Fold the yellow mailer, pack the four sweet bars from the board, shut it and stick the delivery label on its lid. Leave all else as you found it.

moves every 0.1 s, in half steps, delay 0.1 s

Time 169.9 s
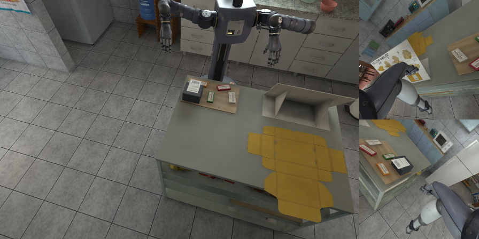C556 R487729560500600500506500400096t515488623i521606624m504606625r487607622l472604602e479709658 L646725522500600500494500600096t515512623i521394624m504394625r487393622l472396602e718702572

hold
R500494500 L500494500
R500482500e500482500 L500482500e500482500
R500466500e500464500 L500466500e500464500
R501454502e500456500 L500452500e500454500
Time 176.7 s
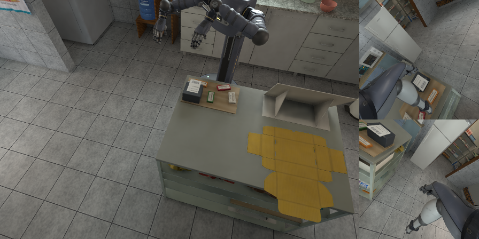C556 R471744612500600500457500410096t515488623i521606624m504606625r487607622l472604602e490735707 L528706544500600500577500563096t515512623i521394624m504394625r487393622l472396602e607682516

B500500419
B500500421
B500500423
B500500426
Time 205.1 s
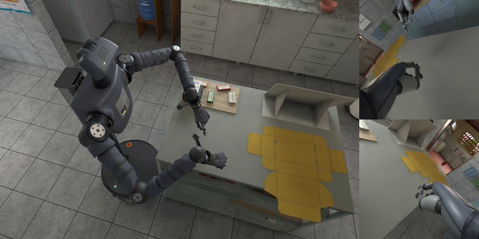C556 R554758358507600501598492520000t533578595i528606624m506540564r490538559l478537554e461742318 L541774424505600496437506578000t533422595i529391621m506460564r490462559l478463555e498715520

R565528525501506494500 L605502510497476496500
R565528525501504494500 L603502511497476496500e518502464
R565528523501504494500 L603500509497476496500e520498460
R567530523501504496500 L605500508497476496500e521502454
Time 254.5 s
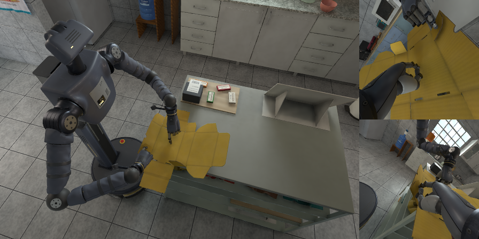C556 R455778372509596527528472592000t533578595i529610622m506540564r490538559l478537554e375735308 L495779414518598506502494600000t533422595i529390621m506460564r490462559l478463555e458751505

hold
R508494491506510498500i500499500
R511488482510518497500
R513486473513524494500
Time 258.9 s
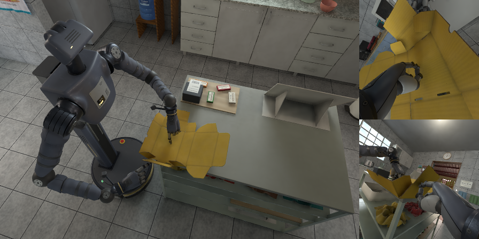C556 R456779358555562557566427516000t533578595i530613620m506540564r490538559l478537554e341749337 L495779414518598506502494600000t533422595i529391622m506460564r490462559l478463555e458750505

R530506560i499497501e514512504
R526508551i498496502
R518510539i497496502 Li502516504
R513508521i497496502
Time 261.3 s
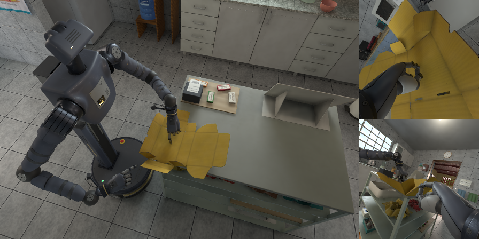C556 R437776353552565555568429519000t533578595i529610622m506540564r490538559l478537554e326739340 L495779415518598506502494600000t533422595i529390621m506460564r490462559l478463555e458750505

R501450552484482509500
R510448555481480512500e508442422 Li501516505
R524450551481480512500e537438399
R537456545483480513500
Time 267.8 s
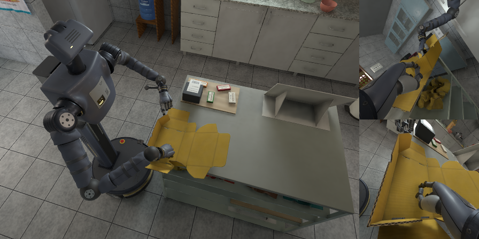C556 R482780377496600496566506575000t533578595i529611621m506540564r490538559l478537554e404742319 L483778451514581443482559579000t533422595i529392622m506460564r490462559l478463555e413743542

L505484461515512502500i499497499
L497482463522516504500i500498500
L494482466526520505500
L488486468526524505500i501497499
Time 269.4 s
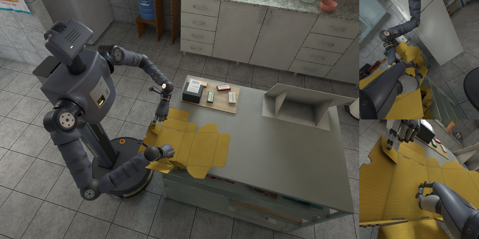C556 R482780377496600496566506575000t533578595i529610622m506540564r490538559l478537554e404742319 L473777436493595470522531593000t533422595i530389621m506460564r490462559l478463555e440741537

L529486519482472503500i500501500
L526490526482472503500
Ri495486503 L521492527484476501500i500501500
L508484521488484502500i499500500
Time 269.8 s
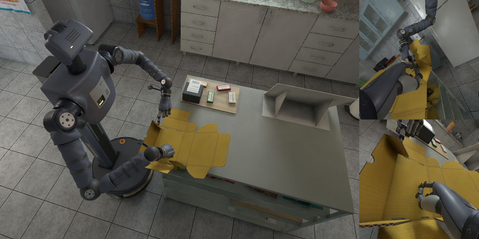C556 R482780377496600496566506575000t533578595i529610622m506540564r490538559l478537554e404742319 L478773441499590457503543590000t533422595i530390621m506460564r490462559l478463555e431739543

L493470512494492502500
L483458507
Ri495485504 L479454506
L487470504
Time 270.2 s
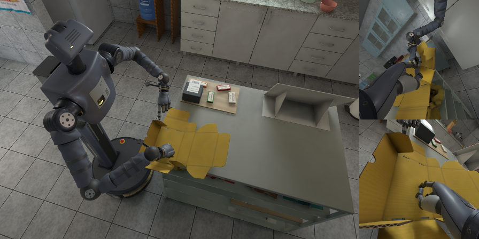C556 R482780377496600496566506575000t533578595i529610621m506540564r490538559l478537554e404742319 L476765444501588453498547588000t533422595i529390621m506460564r490462559l478463555e428732549

Ri495484504 L498490501
Ri495484505
Ri495483505 L505504496500500500500
hold
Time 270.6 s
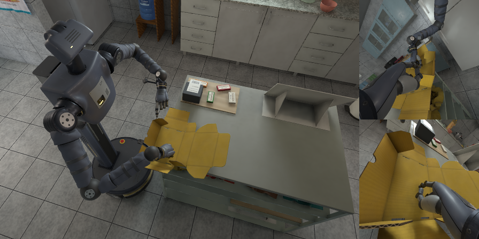C556 R482780378496600496566506575000t533578595i529610621m506540564r490538559l478537554e404742319 L474762444501588453498547588000t533422595i529390621m506460564r490462559l478463555e428731550

Ri495485505 L504502499
L514498498501494510500
L528492496502482522500
L536490495503474530500
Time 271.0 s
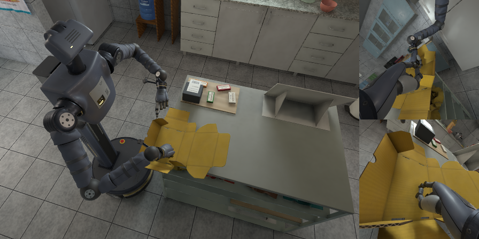C556 R482780377496600496566506575000t533578595i529610622m506540564r490538559l478537554e404742319 L475762444499589453492546588000t533422595i529390621m506460564r490462559l478463555e430731550

Ri495486504 L539492497503472532500
L539496499503472532500
L540498501503472532500
L540500503505472532500
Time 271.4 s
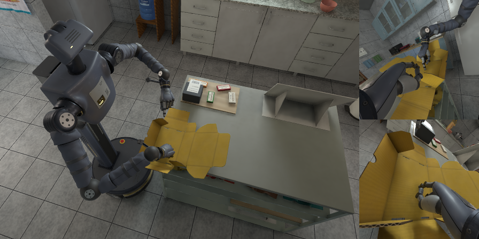C556 R482780377496600496566506575000t533578595i529610622m506540564r490538559l478537554e404742319 L482760444487588454463539584000t533422595i529390621m506460564r490462559l478463555e434730549

Ri496487503 L540504503505472532500
L540506503505470532500
Ri496486503 L538508503505470532500
L539508505505472530500
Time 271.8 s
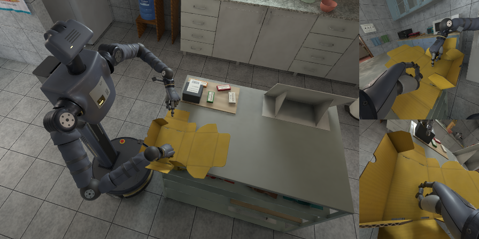C556 R482780377496600496566506575000t533578595i529610621m506540564r490538559l478537554e404742319 L489760445476585453438524575000t533422595i529390621m506460564r490462559l478463555e438729548

L538508503503472530500
Ri495485504 L540512503503470532500
Ri495484504 L540514503505472532500
L540514501505472532500
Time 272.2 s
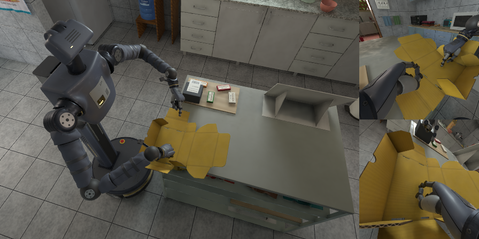C556 R482780378496600496566506575000t533578595i529610621m506540564r490538559l478537554e404742319 L497762446467580449420505559000t533422595i529390621m506460564r490462559l478463555e442731545

Ri495484505 L539514499505472532500
Ri495483505 L539514499505472530500
L539516497505472530500
Ri495485505 L538518495505472532500
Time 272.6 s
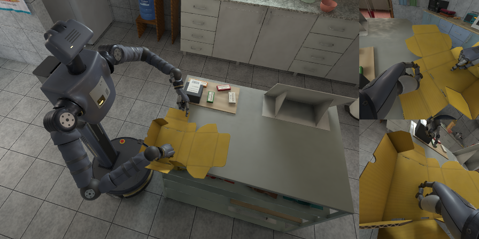C556 R482780378496600496566506575000t533578595i529610621m506540564r490538559l478537554e404742319 L504764446461573444410483541000t533422595i529390621m506460564r490462559l478463555e447734540

L538518493504472534500
L537520491503474532500
L538520489505474532500
Ri495485504 L537520485505476532500
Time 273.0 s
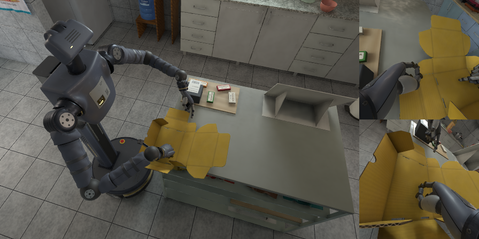C556 R482780377496600496566506575000t533578595i529610622m506540564r490538559l478537554e404742319 L511767444456564437411460521000t533422595i529390621m506460564r490462559l478463555e453736533

L535522483505476530500
L524524482503482524500
Ri495486503 L514528483502492514500
L504522480
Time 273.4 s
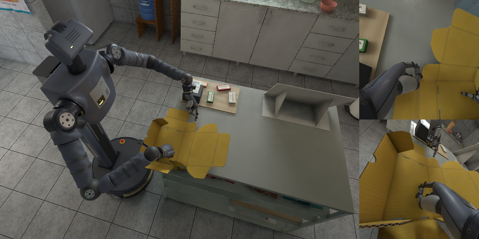C556 R482780377496600496566506575000t533578595i529610622m506540564r490538559l478537554e404742319 L516771441454557432418443508000t533422595i529390621m506460564r490462559l478463555e457738528

L499514475
L493500475500498500500
L486484481
Ri495485504 L480472487
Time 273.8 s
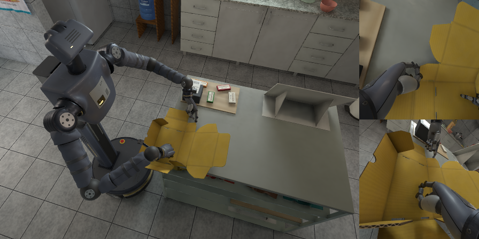C556 R482780377496600496566506575000t533578595i529610621m506540564r490538559l478537554e404742319 L514772436454556431419441506000t533422595i529390621m506460564r490462559l478463555e457740525

L477464486
L475462480501504498500
L476466474501508496500i501502501
Ri496485505 L479476471502514491500
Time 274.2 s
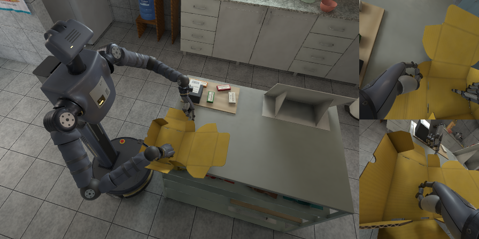C556 R482780378496600496566506575000t533578595i529610621m506540564r490538559l478537554e404742319 L508764433454557432418443507000t533422595i528389621m506460564r490462559l478463555e457739526

L486486469502522485500
L494496466501528481500
L500508466500528479500
L505516469501528477500i501501500
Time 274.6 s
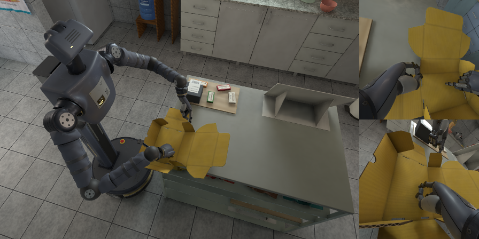C556 R482780377496600496566506575000t533578595i529610622m506540564r490538559l478537554e404742319 L505761427451564441414453521000t533422595i529391622m506460564r490462559l478463555e460739523

L507522469499530477500
L512528469498528478500
Ri495485504 L515536475498528478500
L516544476497528476500i501499499
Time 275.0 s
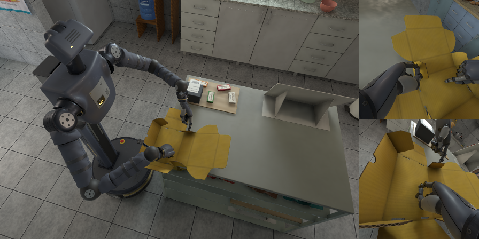C556 R482780377496600496566506575000t533578595i529610622m506540564r490538559l478537554e404742319 L506766421451572451414469540000t533422595i529392622m506460564r490462559l478463555e462741518

L515548481495528476500i500499499
L514550483496526478500
L515550487495522483500i500499500
Ri495485503 L512538492496516487500
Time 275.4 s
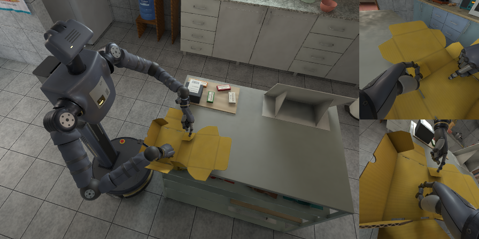C556 R482780378496600496566506575000t533578595i529610622m506540564r490538559l478537554e404742319 L508776418455579458420485558000t533422595i529391621m506460564r490462559l478463555e461743515

L508520500498508492500i499499500
L509498508498508494500
L511482517497512490500
Ri495484504 L516472526495514489500
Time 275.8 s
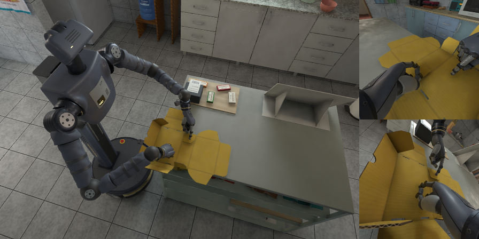C556 R482780378496600496566506575000t533578595i529610621m506540564r490538559l478537554e404742319 L509778419458581460424493565000t533422595i529390621m506460564r490462559l478463555e461743516

L517472537495514489500i499500501
Ri495483505 L518478547495514491500
L519486551495512491500i500501500
L524494553495512491500
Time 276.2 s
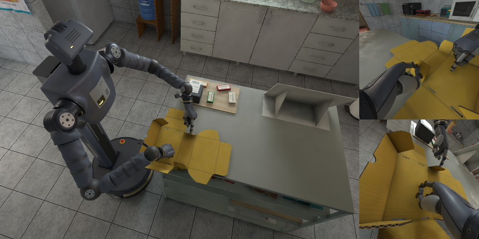C556 R482780378496600496566506575000t533578595i529610621m506540564r490538559l478537554e404742319 L512772428461583461431502572000t533422595i528389622m506460564r490462559l478463555e460739522

L528502558496512493500
Ri496484505 L521506544496508495500
L511506517
hold
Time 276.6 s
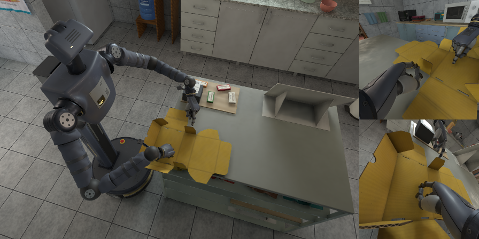C556 R482780378496600496566506575000t533578595i529609621m506540564r490538559l478537554e404742319 L516772438463584461436508577000t533422595i528391621m506460564r490462559l478463555e459738526

L505504496
hold
Ri495484504
L506504498
L508506498
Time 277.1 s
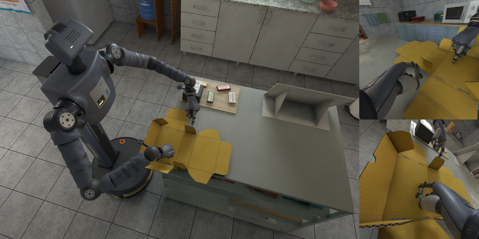C556 R482780377496600496566506575000t533578595i529610622m506540564r490538559l478537554e404742319 L516772439463584461437508577000t533422595i529390621m506460564r490462559l478463555e459738526

L510506497
hold
Ri495485504 L505504496
hold
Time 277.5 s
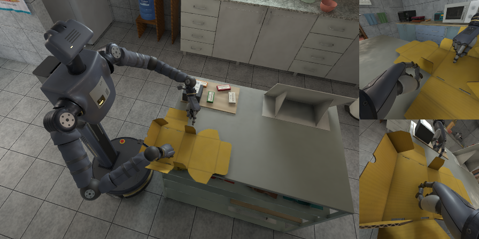C556 R482780378496600496566506575000t533578595i529610622m506540564r490538559l478537554e404742319 L517772439463584461437508577000t533422595i529390621m506460564r490462559l478463555e459738525

hold
L475500514494498493500
L442496530487496485500
L424496539482494480500e411484585
L418500541481494479500e404476583
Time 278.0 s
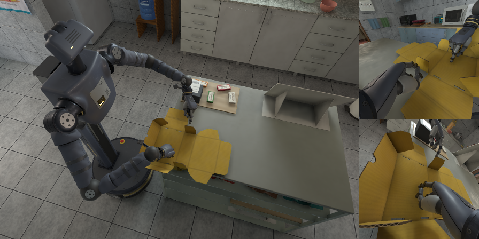C556 R482780377496600496566506575000t533578595i529610621m506540564r490538559l478537554e404742319 L511772442469584456436515575000t533422595i529390621m506460564r490462559l478463555e452738533

L420508540481494479500e398476570
L424516539479494479500e396480556
L427526541479494477500
L429534542478494475500
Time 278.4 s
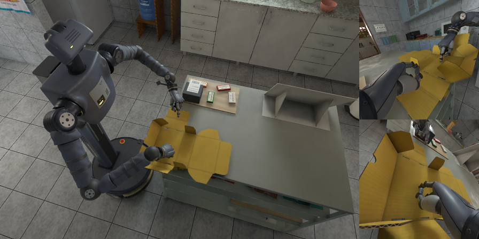C556 R482780378496600496566506575000t533578595i529610622m506540564r490538559l478537554e404742319 L491773451487580441438540567000t533422595i529390621m506460564r490462559l478463555e423733550

L433544543478494475500
L438556545480494475500
L448568543480496475500
L461578537480498477500
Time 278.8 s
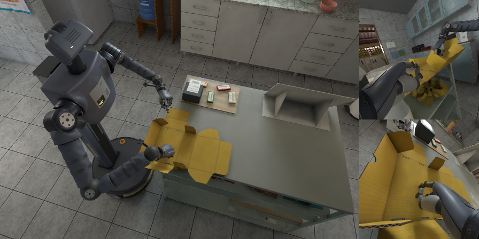C556 R482780378496600496566506575000t533578595i529610621m506540564r490538559l478537554e404742319 L476782461506570429445561557000t533422595i529390621m506460564r490462559l478463555e391745537

L476580530484498480500
L490576522487498483500e495536447
L504560513490500488500
Ri496485504 L521540502491502492500
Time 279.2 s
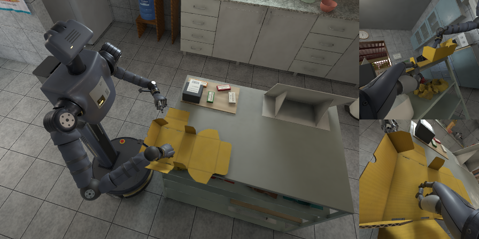C556 R482780378496600496566506575000t533578595i529610621m506540564r490538559l478537554e404742319 L471798467517560422454575547000t533422595i529390621m506460564r490462559l478463555e388753525

L539522490491502492500
L553512482489500491500
L553500480491500490500
L537488485494500493500
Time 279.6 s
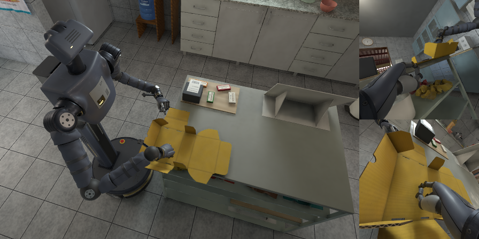C556 R482780378496600496566506575000t533578595i529610621m506540564r490538559l478537554e404742319 L480801465521552417460582541000t533422595i529390621m506460564r490462559l478463555e398760518

L522470489497500497500
L510450491
L502442487e479484521
L499442475501500502500e479484521
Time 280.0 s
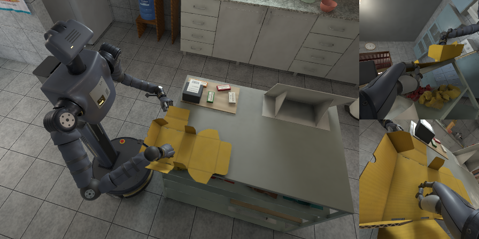C556 R482780377496600496566506575000t533578595i529610621m506540564r490538559l478537554e404742319 L483794463522549416463584540000t533422595i529391621m506460564r490462559l478463555e397759519

L502448464504500507500
L504460457512500513500
L504468449517500516500
L505472440517500516500i501498500
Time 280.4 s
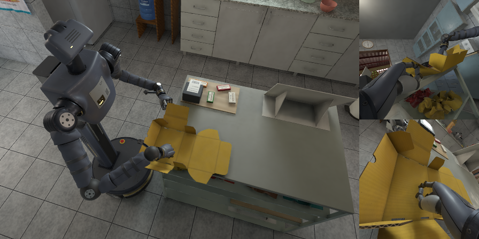C556 R482780378496600496566506575000t533578595i529610621m506540564r490538559l478537554e404742319 L483782455518556419458579545000t533422595i528392622m506460564r490462559l478463555e394755526

L501482433512500511500
L495496428506500507500i501500501e518502503
L492502431i501500500e512508492
L492510440i499503501e508512485
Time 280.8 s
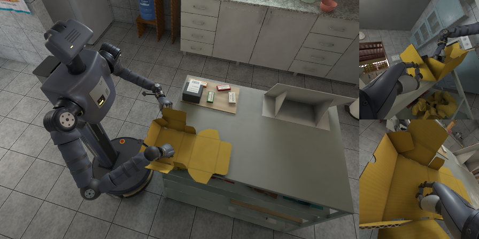C556 R482780378496600496566506575000t533578595i529610621m506540564r490538559l478537554e404742319 L481778442514562423453573550000t533422595i531386620m506460564r490462559l478463555e398754528

L495510454
L500510471i497505502
L503508491i497505502
L508504506
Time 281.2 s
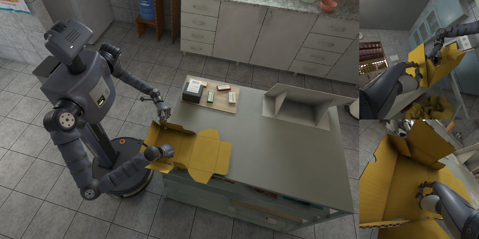C556 R482780378496600496566506575000t533578595i529610621m506540564r490538559l478537554e404742319 L479779433514562423453573550000t533422595i531387620m506460564r490462559l478463555e398756525

L514500525i497505502
L520496546i497506502
Ri495485504 L520496561i498506502
L514498567
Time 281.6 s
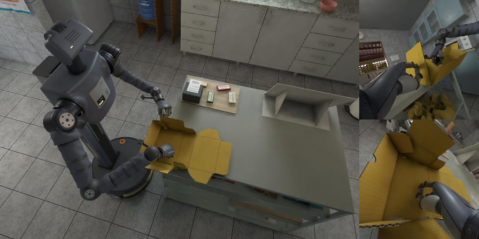C556 R482780377496600496566506575000t533578595i529610621m506540564r490538559l478537554e404742319 L481778441514562423452572550000t533422595i527392622m506460564r490462559l478463555e398754529

L507504565e486480523
L503506558i501498499e485482521
L490506549i501497499
L472506540i501497499
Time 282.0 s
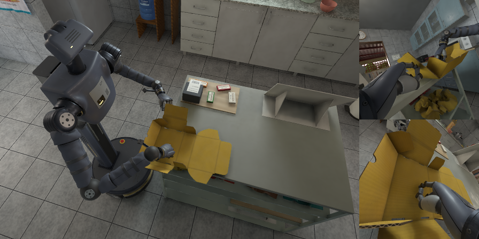C556 R482780378496600496566506575000t533578595i529610621m506540564r490538559l478537554e404742319 L482778453514563423452572550000t533422595i527393622m506460564r490462559l478463555e395751532

L457502532
L450500529
L461500522
hold
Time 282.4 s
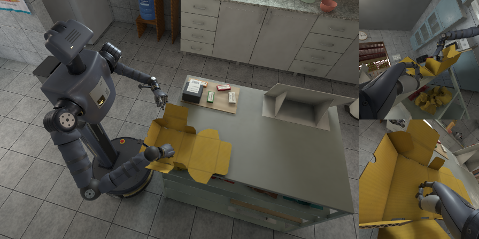C556 R482780378496600496566506575000t533578595i529610621m506540564r490538559l478537554e404742319 L471778463514563423452572550000t533422595i528390621m506460564r490462559l478463555e383745533

L501502498
hold
hold
hold
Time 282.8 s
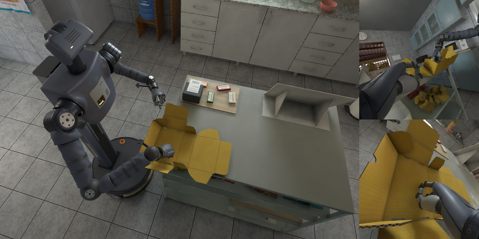C556 R482780378496600496566506575000t533578595i529610621m506540564r490538559l478537554e404742319 L470778463514563423452572550000t533422595i528390621m506460564r490462559l478463555e382745533

hold
Lt499507508i500500501m500501504
Ri496485505 Lt497527523i498502502m499501522r500500501
Lt491561531i496504502m500474552r500499503l500499501
Lt486571522i496504502m501441554r500500503l501499503
Ri496485504 Lt486559506m501442535r500498505
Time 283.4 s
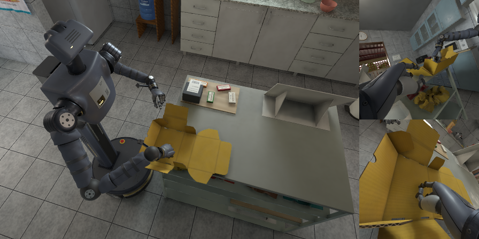C556 R482780377496600496566506575000t533578595i529610622m506540564r490538559l478537554e404742319 L470778463514563423452572550025t528462624i526393623m505451605r490462561l478462555e382745533

Ri496486504 Lt490536496m501463509
Lt495518496m500481500l500500501
Ri496486504 Lr500499502l500500501
hold
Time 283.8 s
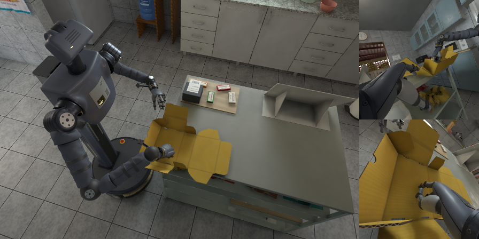C556 R482780377496600496566506575000t533578595i529610622m506540564r490538559l478537554e404742319 L470778463514563423452572550096t515511623i524394624m506397626r490460565l479462558e382745533

Ll501499501
L509494508502502499500t500494501i500510501m500507500l500499501
Ri496486503 L517474528504510501500t500485501i500515501m500512500e528478538
L527456542507518502500t500485501i500514501m500512500e548464557
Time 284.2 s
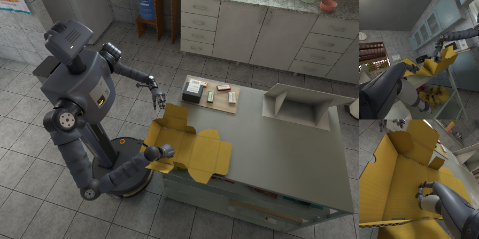C556 R482780377496600496566506575000t533578595i529610622m506540564r490538559l478537554e404742319 L470777464514563424453572551096t515511623i524397625m506395625r490460566l479461559e383745534

L537446539509522503500t500488500i500512500m500512500e564460560
L546440528513522502500t500488500i500512500m500512500e578458558
Ri496485504 L551436510515524502500t500487500i500511500m500512500e591456554
Ri496484504 L556436492518524503500t500488500i500512500m500512500e605452546
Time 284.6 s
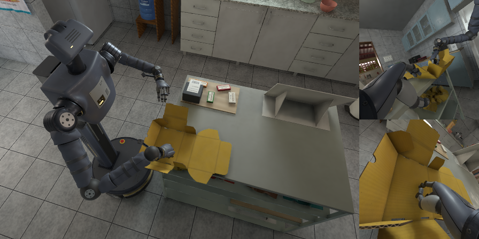C556 R482780378496600496566506575000t533578595i529610621m506540564r490538559l478537554e404742319 L476766472502569427461567563064t515493624i524416626m506412625r490460566l478461559e396736547

L563438473522522504500t500490500i500512500m500512500e622444537
L563444460522520504500t500491500i500513500m500512500e629436526
Ri495484505 L556456456520518504500t500491500i500506500m500512500e619440513
Ri495485505 L550466458518514503500t500491500i500505500m500506500e598470492
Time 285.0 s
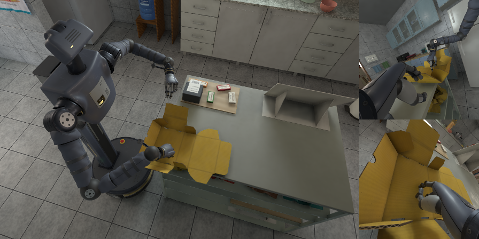C556 R482780378496600496566506575000t533578595i529609621m506540564r490538559l478537554e404742319 L489751467487580441473554580032t515478625i524433626m506429626r490460566l478461559e429720556

Ri495484505 L549470456516514504500t500497500m500505500e583512469
Ri495484505 L549474448518516503500m500501500e583542444
L553478440520516503500t500495499i499504499m500505499r500500499l501500499e588550426
L557480433520516503500t500498500i499500500m500501500r499500500l501500500e597542413
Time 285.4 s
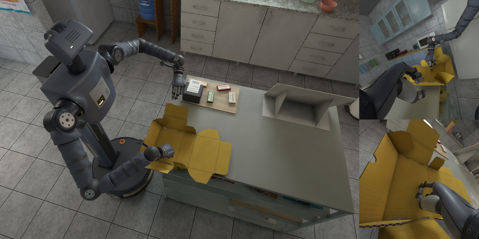C556 R482780378496600496566506575000t533578595i529610622m506540564r490538559l478537554e404742319 L498745458478587455482542589022t515473625i524436626m506435626r490460566l478461559e448727544

Ri496485504 L561484419524520503500i500499500e610522399
Ri496486504 L563490410526522503500l500500501
L562500408525524501500
L555512413525524501500r501500500
